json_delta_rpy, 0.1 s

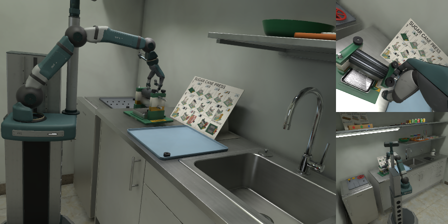R -53 595 1106, 4 -24 -97, -16 96 -24, 24, tips 15 21 124, 15 77 125, 7 43 73. Base. Camera 1406 211 1371, -92 31 -25, 29 95 12

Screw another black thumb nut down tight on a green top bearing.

{"arm": {"position": {"x": 2.4, "y": -0.4, "z": -0.6}, "rotation": {"roll": -0.1, "pitch": 0.2, "yaw": -0.4}, "grip": 0.23, "index": {"index_x": 0.1, "index_y": -1.0, "index_z": 0.0}, "middle": {"middle_x": 0.0, "middle_y": -0.7, "middle_z": 1.1}}}
